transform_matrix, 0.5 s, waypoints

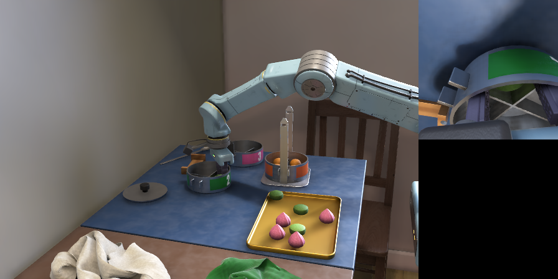R 720 -15 26, -2 -2 -100, -58 81 0, 40. Camera 290 1201 566, 34 -89 -32, -94 -34 -4
matrix: -0.811 -0.584 -0.023 0.720 -0.584 0.812 -0.022 -0.015 0.031 -0.005 -1.000 0.026; gripper: 0.040

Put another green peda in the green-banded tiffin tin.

matrix: -0.811 -0.585 -0.022 0.720 -0.584 0.811 -0.022 -0.015 0.031 -0.005 -1.000 0.046
